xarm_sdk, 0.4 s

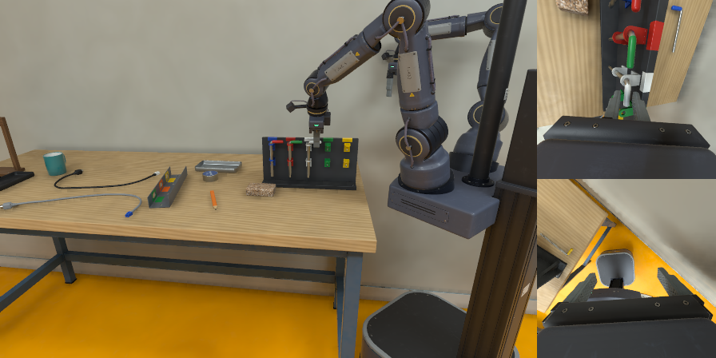R 411 -170 1151, 0 0 -100, 0 -100 0, 110. L 389 307 1027, 27 -26 -93, 66 -65 38, 21. Base. Camera -471 1102 1335, 77 -52 -36, -57 -82 -3
right.set_servo_cartesian([411.4, -170.4, 1151.2, 180.0, 0.1, -0.1])
right.set_gripper_position(850)
left.set_servo_cartesian([388.6, 307.1, 1026.6, 157.9, -0.1, 45.4])
left.set_gripper_position(160)
base.move(0.0, 0.0, 0.0)

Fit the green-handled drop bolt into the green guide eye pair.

right.set_servo_cartesian([410.8, -170.5, 1151.4, 180.0, 0.0, -0.1])
left.set_servo_cartesian([402.3, 338.5, 1058.2, 157.9, -0.1, 45.3])
base.move(0.1, 0.0, 0.0)
